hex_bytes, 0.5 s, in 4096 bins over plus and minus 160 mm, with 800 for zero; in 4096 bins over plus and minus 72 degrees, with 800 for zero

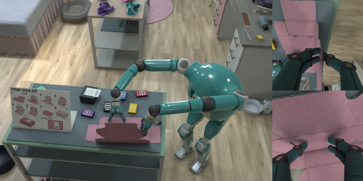R -128 1596 1150, 5 73 -69, 99 -13 -7, 50, tips 0 -34 145, 12 33 147, -12 33 147. L 48 1454 1009, -26 97 5, -6 3 -100, 0, tips 0 15 143, 12 -1 144, -12 0 143. Base. Camera 2467, 0 73 68, 100 0 0

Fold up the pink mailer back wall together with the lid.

7A58187817FD8027FB89B80080F7FD8008008008008008008008167FE8067F37FFFFF8007CD7DF8008387E58008327EF800800800
